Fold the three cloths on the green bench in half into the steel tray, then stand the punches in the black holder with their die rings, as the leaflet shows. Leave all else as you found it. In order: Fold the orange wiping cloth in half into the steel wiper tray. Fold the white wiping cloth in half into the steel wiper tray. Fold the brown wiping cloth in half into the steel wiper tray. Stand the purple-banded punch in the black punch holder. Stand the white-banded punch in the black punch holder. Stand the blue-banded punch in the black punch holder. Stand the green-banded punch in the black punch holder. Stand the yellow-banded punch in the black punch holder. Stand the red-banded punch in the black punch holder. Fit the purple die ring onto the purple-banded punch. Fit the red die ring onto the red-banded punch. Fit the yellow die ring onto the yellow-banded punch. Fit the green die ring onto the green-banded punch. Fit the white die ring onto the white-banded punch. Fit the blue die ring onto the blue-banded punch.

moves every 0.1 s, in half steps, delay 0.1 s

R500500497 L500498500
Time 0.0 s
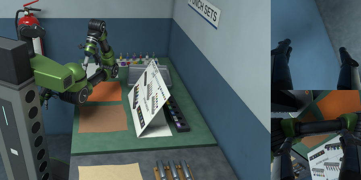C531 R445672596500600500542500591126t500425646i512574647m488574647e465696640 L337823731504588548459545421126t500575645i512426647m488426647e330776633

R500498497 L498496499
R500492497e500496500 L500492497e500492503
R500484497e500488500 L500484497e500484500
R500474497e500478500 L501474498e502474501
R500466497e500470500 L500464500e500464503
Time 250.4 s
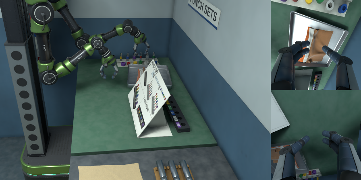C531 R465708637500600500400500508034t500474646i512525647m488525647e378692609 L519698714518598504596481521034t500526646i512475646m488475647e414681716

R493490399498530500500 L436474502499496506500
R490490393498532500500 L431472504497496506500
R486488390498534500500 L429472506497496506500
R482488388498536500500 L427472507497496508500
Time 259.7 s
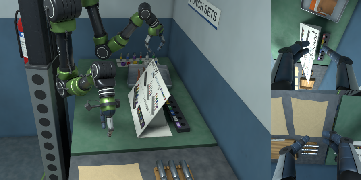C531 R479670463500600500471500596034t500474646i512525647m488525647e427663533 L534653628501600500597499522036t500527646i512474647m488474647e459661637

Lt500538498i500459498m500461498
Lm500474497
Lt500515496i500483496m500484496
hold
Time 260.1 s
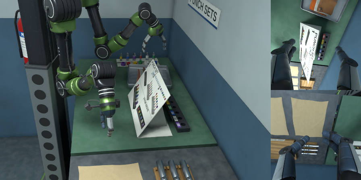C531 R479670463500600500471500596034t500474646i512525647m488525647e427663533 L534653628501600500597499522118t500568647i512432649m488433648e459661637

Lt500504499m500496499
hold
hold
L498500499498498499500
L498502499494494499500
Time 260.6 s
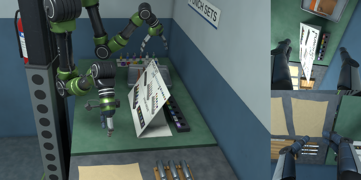C531 R479670463500600500471500596034t500474646i512525647m488525647e427663533 L534653628501600500597499522126t500575645i512426647m488426647e459661637

L499502497491492500500
L500504496487488500500
L502504492483484498500
L503506490479480498500
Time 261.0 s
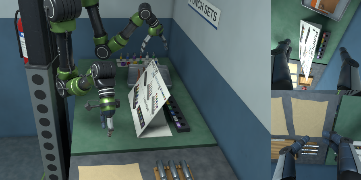C531 R479670463500600500471500596034t500474646i512525647m488525647e427663533 L534653627501600495596501527126t500575645i512426647m488426647e459661637

L504506491476476499500
L505506489471472499500
L508504488469468500500
L511504487464466500500
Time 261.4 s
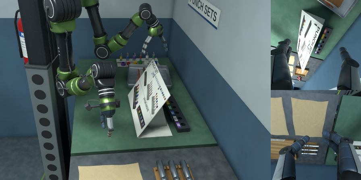C531 R479670463500600500471500596034t500474646i512525647m488525647e427663533 L535654625503598481592505540126t500575645i512426647m488426647e458661638

L513502487462462499500
L515500488458458499500
L519496489455452500500
L522494491451450500500
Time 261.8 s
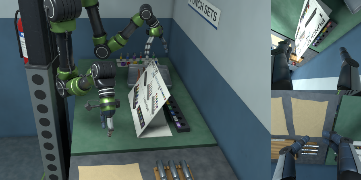C531 R479670463500600500471500596034t500474646i512525647m488525647e427663533 L538655622510592462581515557126t500575645i512426647m488426647e457661640

L525490495448446501500
L528488498445442502500
L531484505444440505500
L535482511441436506500
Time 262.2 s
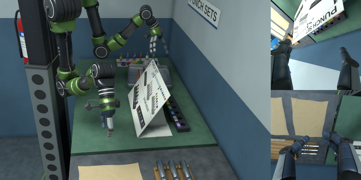C531 R479670463500600500471500596034t500474646i512525647m488525647e427663533 L543653621524578442561535571126t500575645i512426647m488426647e455662641

L538478519438432507500
L539478529436430508500
L541476539433426509500
L540476549432424511500
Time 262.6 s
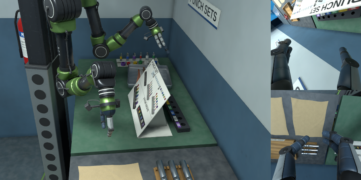C531 R479670463500600500471500596034t500474646i512525647m488525647e427663533 L550649624545557431531562572126t500575645i512426647m488426647e453662643

L539478560431422512500
L537480573430420514500
L534484584428416515500
L530490596428414515500
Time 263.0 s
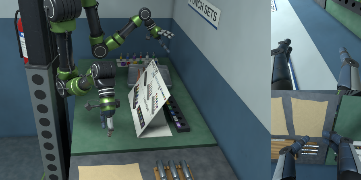C531 R479670463500600500471500596034t500474646i512525647m488525647e427663533 L557645633571535439498587549126t500575645i512426647m488426647e450662644

L524498608428412518500
L517504618430410519500
L509512630430408519500
L501518637432404520500
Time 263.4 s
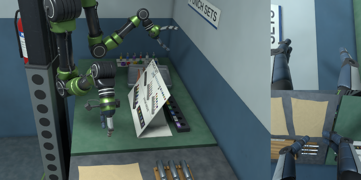C531 R479670463500600500471500596034t500474646i512525647m488525647e427663533 L562645651592524469476597504126t500575645i512426647m488426647e448663645

L490526645432402520500
L479532648435400519500
L466538648437398518500
L453540647440398517500
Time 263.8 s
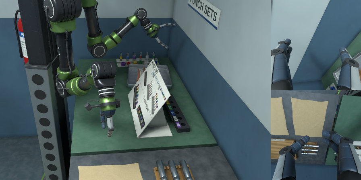C531 R479670463500600500471500596034t500474646i512525647m488525647e427663533 L561649676595531511477586454126t500575645i512426647m488426647e446663646

L443542641441398515500
L431544633443398512500
L423546622445398511500
L416544610446398509500
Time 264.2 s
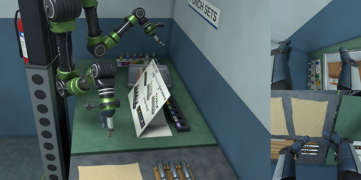C531 R479670463500600500471500596034t500474646i512525647m488525647e427663533 L551657700574548547507564424126t500575645i512426647m488426647e446663647

L411544596447400507500
L410542582447402503500
L410542569448404501500
L412540554449408499500
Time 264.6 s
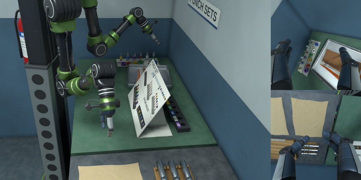C531 R479670463500600500471500596034t500474646i512525647m488525647e427663533 L537664716541567562549541423126t500575645i512426647m488426647e446663649

L418536544452412498500
L422532535453414495500
L428530524456418494500
L434528516457422492500
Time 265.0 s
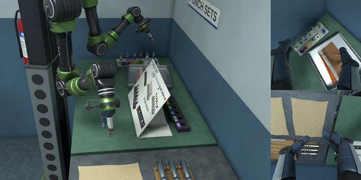C531 R479670463500600500471500596034t500474646i512525647m488525647e427663533 L523671723513583554582522448126t500575645i512426647m488426647e446663650

L443524512460426491500
L449522508462428492500
L455518504464432491500
L462516504467438490500
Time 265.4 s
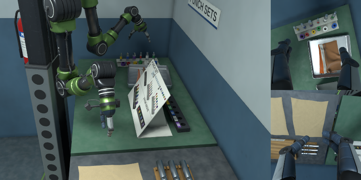C531 R479670463500600500471500596034t500474646i512525647m488525647e427663533 L513675724498593536598509483126t500575645i512426647m488426647e446662651

L469512500470442489500
L473510500472446488500
L478508500476452490500
L479506501478456491500
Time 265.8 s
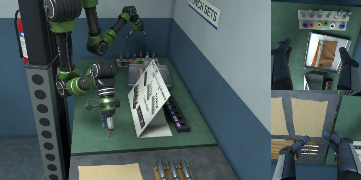C531 R479670463500600500471500596034t500474646i512525647m488525647e427663533 L508678724495598518599502514126t500575645i512426647m488426647e446662652

L485504499482462491500
L488502501484466492500
L491502500486472493500
L491500500487476494500
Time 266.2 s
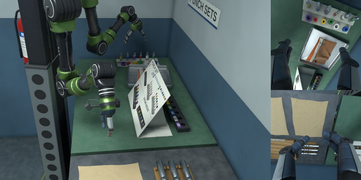C531 R479670463500600500471500596034t500474646i512525647m488525647e427663533 L506679724497600506594500535126t500575645i512426647m488426647e445662653

L493500501491482496500
L494500499493486496500
L496500500
hold
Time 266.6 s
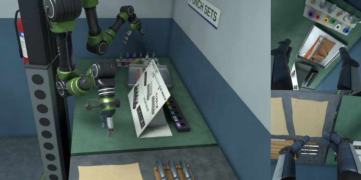C531 R479670463500600500471500596034t500474646i512525647m488525647e427663533 L506679724500600501590500544126t500575645i512426647m488426647e445662653

hold
L498498499
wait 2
L496500507500498500500t500494500i500505500m500505500
L496504516t500487500i500512500m500512500
L497506523500496500500t500488500i500512500m500512500
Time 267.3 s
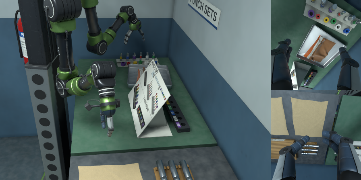C531 R479670463500600500471500596034t500474646i512525647m488525647e427663533 L506679724500600500589500545126t500574646i512428647m488428647e446662654

L497508528t500489500i500511500m500511500
L498510530501496498500t500489500i500511500m500511500
L497512532t500489500i500511500m500511500
L498512535500496500500t500489500i500511500m500511500
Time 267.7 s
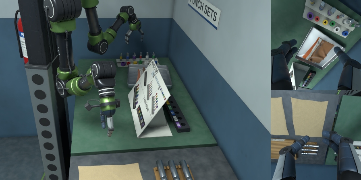C531 R479670463500600500471500596034t500474646i512525647m488525647e427663533 L506680728500600500588500547098t500558646i512443647m488443647e447662656

L498514535500496500500t500489500i500511500m500511500
L499516538500496500500t500489500i500511500m500511500
L496518538500496500500t500489500i500512500m500511500
L496520538501494498500t500488500i500512500m500512500
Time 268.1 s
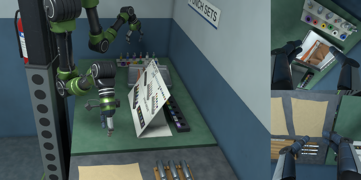C531 R479670463500600500471500596034t500474646i512525647m488525647e427663533 L506683734500600500587500549070t500544646i512457647m488457647e448661659

L496522538t500488500i500512500m500512500
L499524538501494498500t500497499i500503499m500503499
L499524538500494500500t500489497i500509498m500509498
L497526537502494501500t500497499i500502499m500503499
